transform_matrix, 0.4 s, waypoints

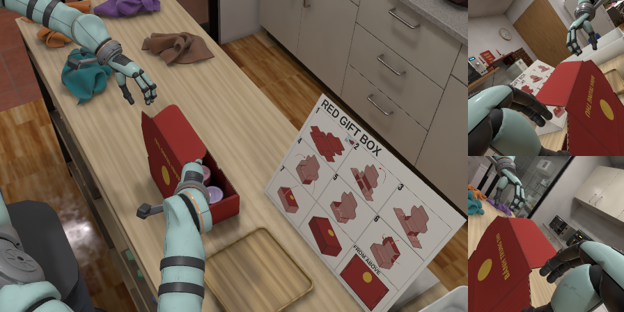R 438 -140 1073, 10 41 -90, 62 69 38, 43, tips 13 12 104, 18 67 105, 3 68 105. L 454 155 1073, 5 -42 -90, -53 75 -38, 42, tips 13 -12 104, 18 -67 106, 4 -68 105. Base. Camera 180 -770 1897, 34 59 -74, 87 -50 0
right matrix: -0.779 0.619 0.098 0.438 0.597 0.687 0.414 -0.140 0.189 0.382 -0.905 1.073; gripper: 0.043; thumb: 0.013 0.012 0.104; index: 0.018 0.067 0.105; middle: 0.003 0.068 0.105
left matrix: -0.845 -0.533 0.053 0.454 -0.502 0.754 -0.422 0.155 0.185 -0.383 -0.905 1.073; gripper: 0.042; thumb: 0.013 -0.012 0.104; index: 0.018 -0.067 0.106; middle: 0.004 -0.068 0.105
base: 0.000 0.000 0.000

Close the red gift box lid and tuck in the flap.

right matrix: -0.780 0.620 0.078 0.443 0.594 0.697 0.401 -0.138 0.194 0.359 -0.913 1.070; thumb: 0.013 0.011 0.105; index: 0.018 0.067 0.106
left matrix: -0.835 -0.549 0.039 0.457 -0.515 0.756 -0.404 0.151 0.193 -0.358 -0.914 1.067; gripper: 0.044; thumb: 0.012 -0.011 0.104; index: 0.018 -0.068 0.106; middle: 0.004 -0.067 0.105
